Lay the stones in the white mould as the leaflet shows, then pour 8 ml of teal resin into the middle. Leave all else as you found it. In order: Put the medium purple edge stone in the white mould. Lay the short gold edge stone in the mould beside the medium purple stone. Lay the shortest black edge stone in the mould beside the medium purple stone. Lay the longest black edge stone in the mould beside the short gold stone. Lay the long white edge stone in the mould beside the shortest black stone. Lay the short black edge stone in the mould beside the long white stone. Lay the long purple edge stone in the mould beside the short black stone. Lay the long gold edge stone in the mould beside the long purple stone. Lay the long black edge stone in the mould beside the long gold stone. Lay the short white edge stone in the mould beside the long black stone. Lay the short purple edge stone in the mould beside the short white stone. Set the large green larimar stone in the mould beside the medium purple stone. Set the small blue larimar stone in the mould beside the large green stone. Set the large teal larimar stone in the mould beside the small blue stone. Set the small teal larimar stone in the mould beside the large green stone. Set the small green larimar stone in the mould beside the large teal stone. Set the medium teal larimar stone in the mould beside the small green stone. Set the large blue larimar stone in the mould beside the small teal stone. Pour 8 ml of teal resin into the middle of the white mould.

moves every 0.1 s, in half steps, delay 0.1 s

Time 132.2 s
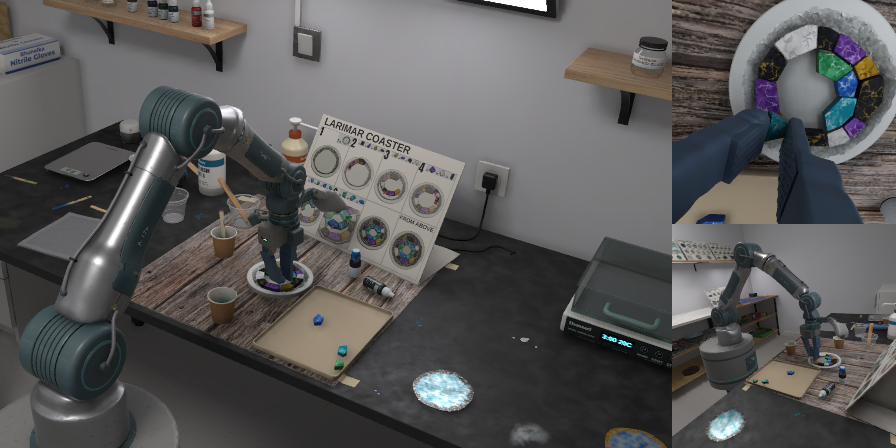C529 R484749635504600504571494571014e441629564

R474504524493578511500
R477506522497570510500
R481506517499560508500
R485504513499546508500
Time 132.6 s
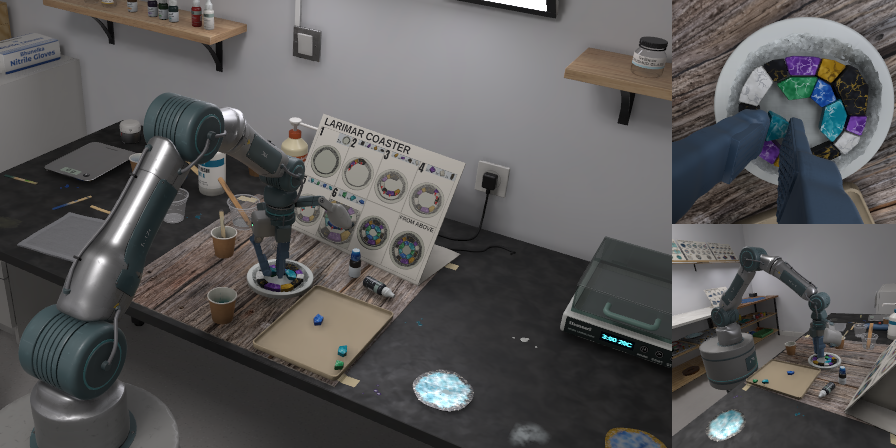C529 R479751640497600499597503522014e442634570

R489502509500532506500
R492502505500520504500
R494502502500510502500
R498500500500504500500
